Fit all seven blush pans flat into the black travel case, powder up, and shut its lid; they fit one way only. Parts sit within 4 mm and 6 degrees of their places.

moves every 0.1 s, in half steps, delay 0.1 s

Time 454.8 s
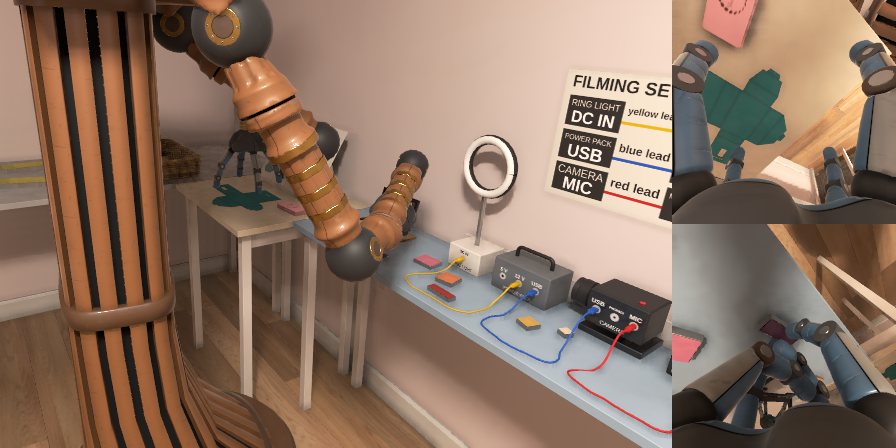C521 R539647584480594528444466576000t500533617i516500679m500495653r484500679e514602470 L431627670500600500545500411196t500610679i610500679m500390679r390500679e492573588

Ri497500500m500496497r503500500
Rt500501502m500496497
Rt500501503i497500499r503500499
Rt500501504i496500499r504500499
Rt500501505
hold
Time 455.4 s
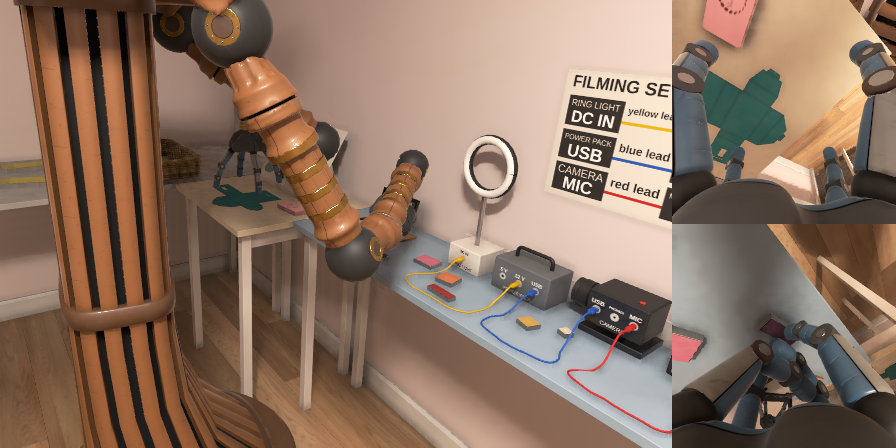C521 R539647584480594528444466576000t500533616i514500680m500494652r486500680e514602470 L431627670500600500545500411196t500610679i610500679m500390679r390500679e492573588

Rt500500501i494500497m500496497r507500497
R498496499t500499500i493500497m500496497
R498490499
R498484499
R499480497
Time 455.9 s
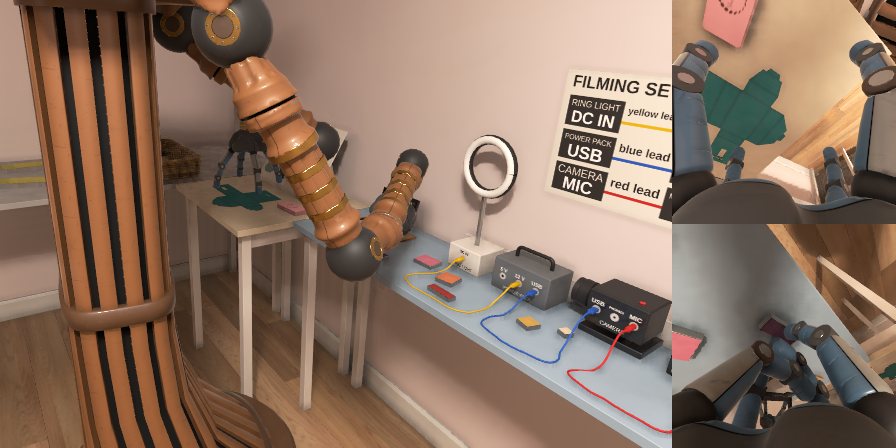C521 R539646584480594528444466576000t500532617i513500681m500494652r487500681e514602470 L431627670500600500545500411196t500610679i610500679m500390679r390500679e492573588

R499478497499500502500e518488502
R499480497
R501488498500500500500
hold
